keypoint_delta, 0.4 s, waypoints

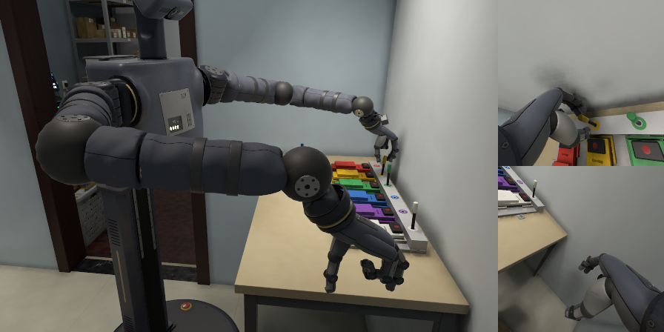R 172 363 457, 0 100 -1, 99 0 13, 79, tips 15 0 125, 24 93 126, 6 94 126, -10 40 66, -21 39 60. L 497 419 1222, 0 100 0, -96 0 -27, 29, tips 14 -25 124, 24 -69 125, 7 -69 125, -9 -40 65, -21 -39 59. Base. Camera 1346, 0 34 94, 100 1 0

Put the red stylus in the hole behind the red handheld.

R500500500495500499504500500i500500500m500500500l500500500 L500492500496499499505499501t500501500i500499500m500500500r500500500l500500501 B500500500
